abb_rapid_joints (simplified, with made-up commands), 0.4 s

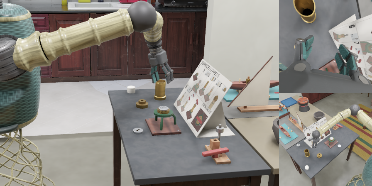R joints 110 12 62 90 95 67 39, 813 93 152, 24 -6 -97, 56 -81 19, 76. Torso joints 596. Camera 78 -1743 791, 30 89 -34, 95 -31 2
MoveAbsJ [109.8,12.1,62.3,89.5,95.4,67.1,39.0], v10, fine, tool0;
g_MoveTo 76.5;
Set_torso [596.2];

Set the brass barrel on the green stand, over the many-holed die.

MoveAbsJ [104.1,4.5,66.8,74.8,103.0,71.6,15.3], v300, fine, tool0;
